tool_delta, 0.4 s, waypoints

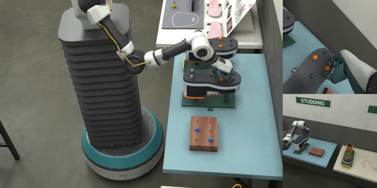R 271 1155 1240, -1 100 -1, 100 1 2, 14, tips 15 27 124, 16 68 126, 7 44 72, -10 41 65, -22 39 59. Base. Camera 1338, -6 70 71, 100 8 0

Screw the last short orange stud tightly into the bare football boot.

R501501500500501404501t501500500i500500500m500500502r500499501l501500501 B500500500
